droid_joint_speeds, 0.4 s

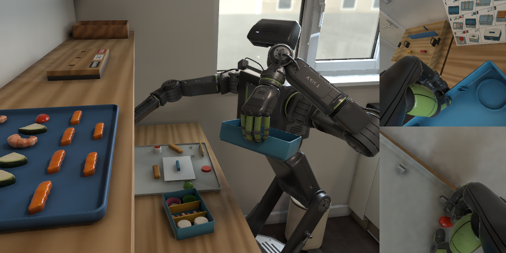R joints 78 37 -100 58 57 -46 59, 671 -330 1, 0 0 -100, 94 -33 0, 17, tips 17 25 106, 17 69 108, 6 44 74, -10 40 66, -21 39 59. L joints 113 70 -66 122 83 -114 69, 381 332 373, -1 0 -100, -90 -43 0, 0, tips 15 -41 124, 21 -53 125, 4 -53 125, -12 -51 121, -28 -51 109. Torso joints 451. Base. Camera 880 960 740, -41 -82 -40, -90 44 0

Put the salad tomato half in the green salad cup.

[-0.01, 0.00, 0.00, 0.00, -0.01, 0.01, 0.01, 0.83, 0.000, 0.000, 0.000, 0.000, 0.000, 0.000, 0.000, 0.000, 0.000, 0.000, 0.000, 0.000, 0.000, 0.000, 0.000, 0.00, 0.00, 0.00, 0.00, 0.00, 0.00, 0.00, 1.00, 0.000, 0.000, 0.000, 0.000, 0.000, 0.000, 0.000, 0.000, 0.000, 0.000, 0.000, 0.000, 0.000, 0.000, 0.000, 0.000, 0.000, 0.000, 0.000]
